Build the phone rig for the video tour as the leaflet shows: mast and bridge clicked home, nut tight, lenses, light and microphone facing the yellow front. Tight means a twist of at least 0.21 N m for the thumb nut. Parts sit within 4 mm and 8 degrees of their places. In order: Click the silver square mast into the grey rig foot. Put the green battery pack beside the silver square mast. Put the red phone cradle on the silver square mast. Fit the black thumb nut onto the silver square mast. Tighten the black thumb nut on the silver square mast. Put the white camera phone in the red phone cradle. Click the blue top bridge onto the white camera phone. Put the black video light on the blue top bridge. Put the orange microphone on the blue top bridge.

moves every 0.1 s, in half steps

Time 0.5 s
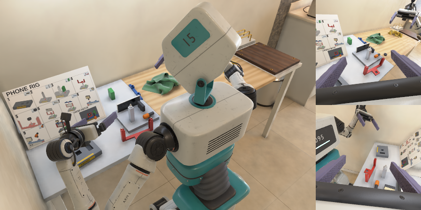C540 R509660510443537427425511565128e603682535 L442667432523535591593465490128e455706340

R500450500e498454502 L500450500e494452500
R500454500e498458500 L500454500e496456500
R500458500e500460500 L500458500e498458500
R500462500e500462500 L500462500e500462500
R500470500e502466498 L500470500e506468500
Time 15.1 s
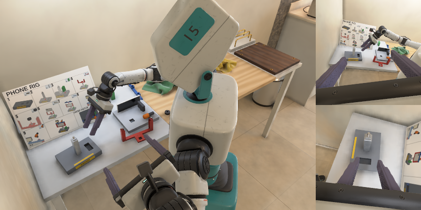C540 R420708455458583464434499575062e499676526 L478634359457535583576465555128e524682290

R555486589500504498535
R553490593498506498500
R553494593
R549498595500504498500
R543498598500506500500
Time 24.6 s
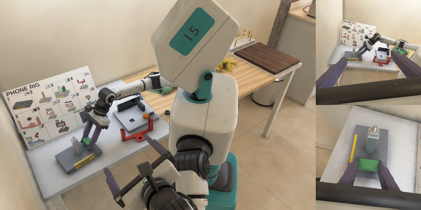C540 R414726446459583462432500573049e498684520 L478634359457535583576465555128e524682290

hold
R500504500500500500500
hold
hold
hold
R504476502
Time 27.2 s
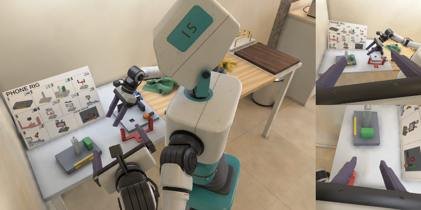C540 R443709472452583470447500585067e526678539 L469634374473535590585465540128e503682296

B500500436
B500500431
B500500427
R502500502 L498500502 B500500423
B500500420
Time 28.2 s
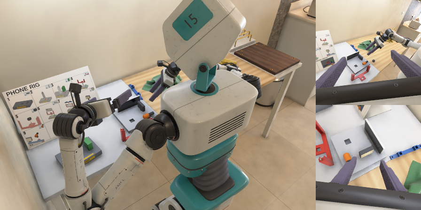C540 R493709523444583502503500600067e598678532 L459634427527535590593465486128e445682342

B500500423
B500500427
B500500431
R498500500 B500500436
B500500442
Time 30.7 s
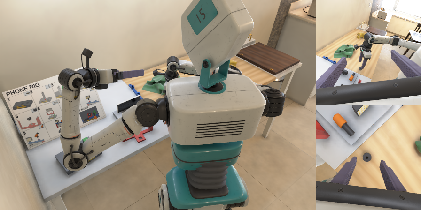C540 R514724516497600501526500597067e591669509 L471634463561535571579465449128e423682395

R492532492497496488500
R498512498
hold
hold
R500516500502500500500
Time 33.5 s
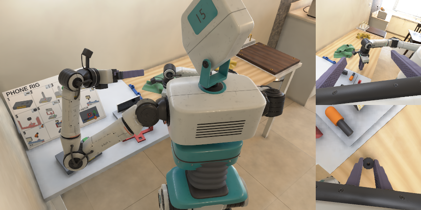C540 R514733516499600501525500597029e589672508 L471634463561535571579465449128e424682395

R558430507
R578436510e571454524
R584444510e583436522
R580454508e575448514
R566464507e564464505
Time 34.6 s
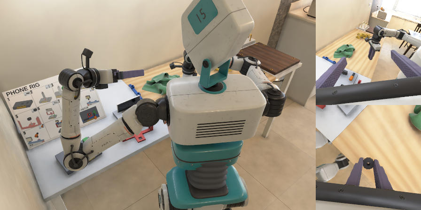C540 R538712519500600500525500597029e612657513 L471634463561535571579465449128e424682395

hold
L502500502500502500500e498502506
L504500502500504498500e497504514
L504500504500506498500e495506518
L504500504500506498500e495508520
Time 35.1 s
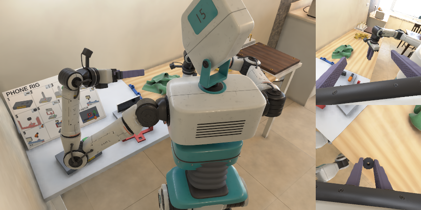C540 R538712519500600500525500597029e612657513 L472634464564534569577465446128e423683398

L506500504502506498500e497508522
L508500504502508498500e497508526
L510500507500510498500e494506530
L512498509500510498500e492504534
L514498509500512498500e492504536
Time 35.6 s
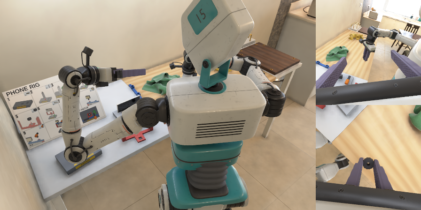C540 R538712519500600500525500597029e612657513 L474634465570533564572464441128e422685405

L516500509500512500500e494502540
L516498509502514502500e494500542
L518498507502514502500e494498544
L520498509500514502500e492496546
L522498509500514504500e492490546
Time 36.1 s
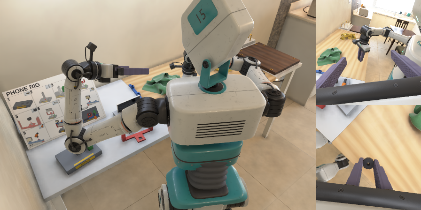C540 R538712519500600500525500597029e612657513 L479633468578533553563465431128e420685417

L524496509500514506500e493486550
L524496509500514508500e493482552
L524498507500514508500e495480552
L526500507499514510500e494476546
L526498507499514512500e494470544
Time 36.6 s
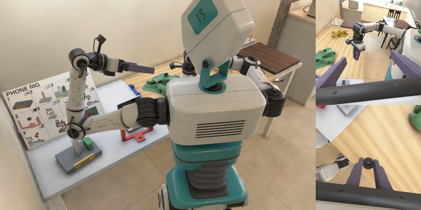C540 R538712519500600500525500597029e612657513 L486633470581541542556470423128e418679430

L524498507499512514500e494466542
L524500507499510514500e498464544
L522502507497510516500e496464538
L520502507497508516500e496460532
L518502507499506516500e499456528
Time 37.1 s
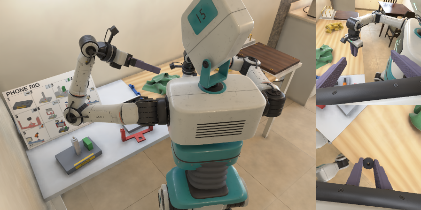C540 R538712519500600500525500597029e612657513 L492633472577554534552476418128e416669440

L516502505499504518500e499458528
L514502507499502518500e499456522
L512502507499502518500e499456518
L508502506499500518500e499454512
L506504506499498518500e498458506
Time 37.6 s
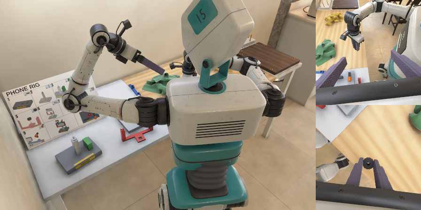C540 R538712519500600500525500597029e612657513 L495634474567567532555484418128e416656446

L504504506499498516500e500458504
Re498500500 L502502506499496516500e500462500
L498502508499494514500e500464496
L496502506499494514500e500464494
L496502506499494512500e500470494
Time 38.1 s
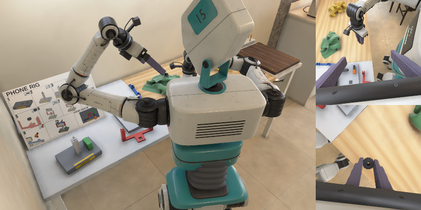C540 R538712519500600500525500597029e612657513 L495635475555577533560492420128e416646446

L494502506499494512500e500470492
L492502506499494512500e501472490
L494500506499494510500e501474490
L494500504500494508500e501478490
L494500504500494506500
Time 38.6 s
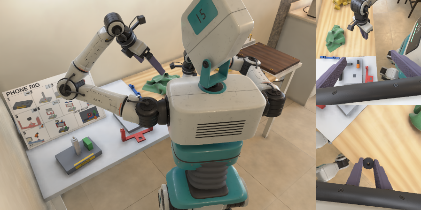C540 R538712519500600500525500597029e612657513 L493635477545582536565497424128e416638444

L492500504500494506500e500486492
L494500502500496506500e501484490
L496500502500498504500e500488492
L496500502500498502500e500494496
L496500502500498502500e500496498
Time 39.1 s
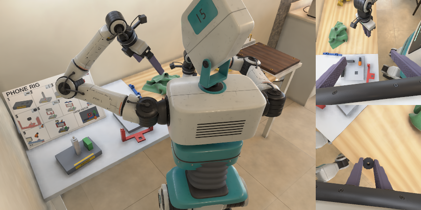C540 R538712519500600500525500597029e612657513 L492635477541584537567500426128e416635442

hold
hold
L502522504502516496460
L504544508504530494460
L501552510504536492460
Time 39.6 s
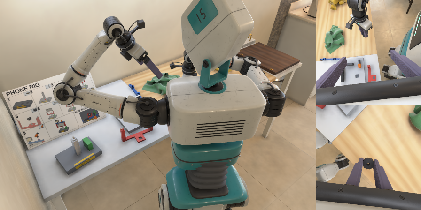C540 R538712519500600500525500597029e612657513 L492641479547582532556500417115e414640438

L502552508504538492460
L504552508504538492460
L502552508504536492469
L502552508504536492500
L502552508504536492500
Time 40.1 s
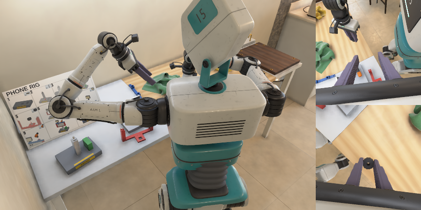C540 R538712519500600500525500597029e612657513 L493655481562577515524500403055e412648425

L502552508502536492500
L500550508500538492500
L500552506500538492500
L498554506500536492500
L498552506500536492500
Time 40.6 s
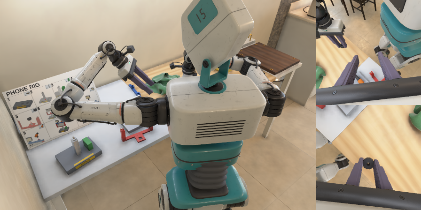C540 R538712519500600500525500597029e612657513 L492670483570571492489500401055e412652427

L498552506500536492500
L498552506498536494500e507520548
L498552506498538494500e511522555
L498552506498538494500e515530557
L496554504496536494500
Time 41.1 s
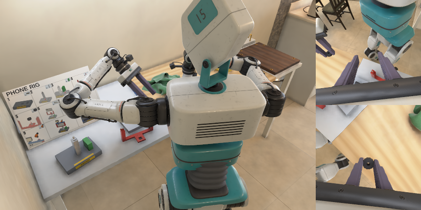C540 R538712519500600500525500597029e612657513 L492684484568565466455500411055e414659440

L496552504496536494500
L496552504496536494500
L496552504496536494500
L494554504494536494500
L494554502494538496500e533518556
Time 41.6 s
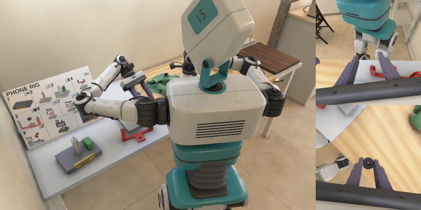C540 R538712519500600500525500597029e612657513 L490698485556558441427500431055e422669455

L494552502494536496500e531504554
L496550500494534496500e530500548
L496548496496530498500e528502542
L496530496498520500500e517500523
L498510498
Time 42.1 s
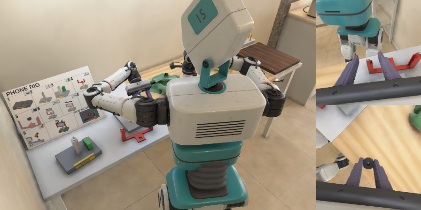C540 R538712519500600500525500597029e612657513 L489709485540554426412500452055e429670467

hold
hold
L504522494e496498496
L509544488e496500494
L509556484502498500500e496508492
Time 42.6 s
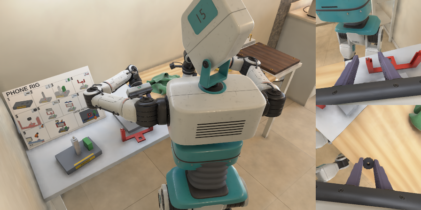C540 R538712519500600500525500597029e612657513 L490715483540554426412500452055e429669466

L509558484
L509554484
L509544488
L507536490
L504526492
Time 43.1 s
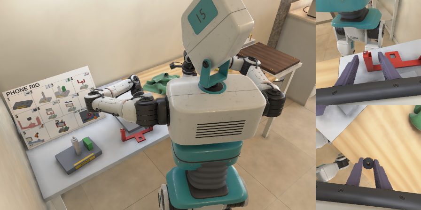C540 R538712519500600500525500597029e612657513 L493728479541555427413500452055e429674465

L502514496
hold
hold
L500500500500500500460
L500500500500500500460
L500500500500500500460
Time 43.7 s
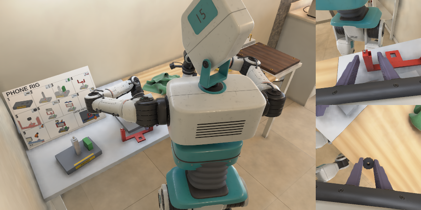C540 R538712519500600500525500597029e612657513 L493729479541555427413500452041e429675464

L500500500500500500460
L500500500500500500470
hold
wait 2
R520478499e518478501 L500472500500498500500
R540456498e540452500 L502440502500494500500e484474491
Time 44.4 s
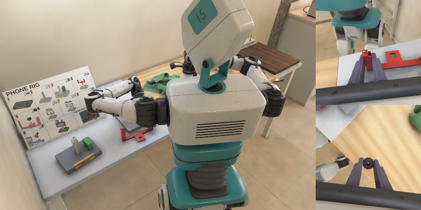C540 R539711519500600500525500597029e614656513 L493727479541555427413501451019e429674464

R556436497e554444495 L504414502500486502500e479460487
R564426497e561434489 L506400504498480500500
R568422502e563434483 L506394506498478500500
R568418508e559430477 L506390508498476500500
R567414514e556428471 L508390508498476500500
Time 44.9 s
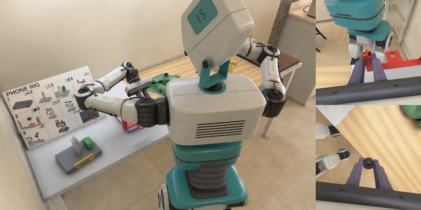C540 R556691519499600501525500597029e630638510 L494701481553556436423500436019e422663458

R567414518e550430467 L509388511498476498500
R565414521e542432464 L509390513500476498500
R561414527e536434462 L509390515500476500500
R556414533e526432459 L511392517498476500500
R556416537e516438461 L513392521498476500500
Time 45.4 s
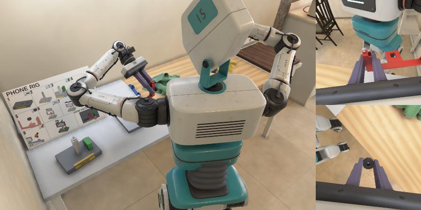C540 R573667526499600500525500597029e641620500 L497671484567556450440500420019e419653453

R552416543e506442464 L515392523498476498500
R550416547e494440466 L517392525498476498500
R547418551e480438467 L519394529500476500500
R543420554e468442470 L520396535500476500500
R537430552e459450480 L524398539500476498500
